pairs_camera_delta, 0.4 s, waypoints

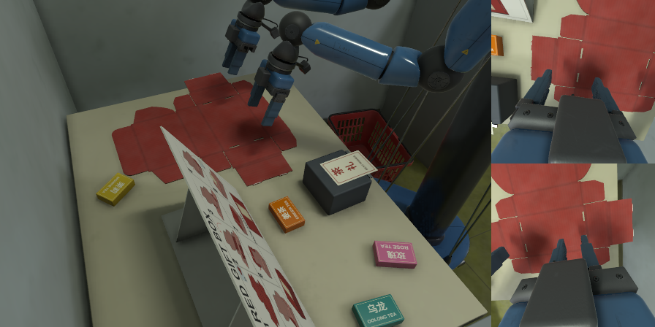R -44 -281 1111, -38 76 52, -43 -65 63, 31. L 39 -135 991, -33 76 56, -38 -65 66, 80. Base. Camera 1537, 0 -70 -72

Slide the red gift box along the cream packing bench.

R: position x=-1 y=+10 z=+1 rotation rx=-0.3 ry=-1.5 rz=-0.1 grip=-1 | L: position x=-21 y=-38 z=+27 rotation rx=-0.8 ry=-6.3 rz=+0.0 | base forward=+0 left=+0 turn_left=+0.0
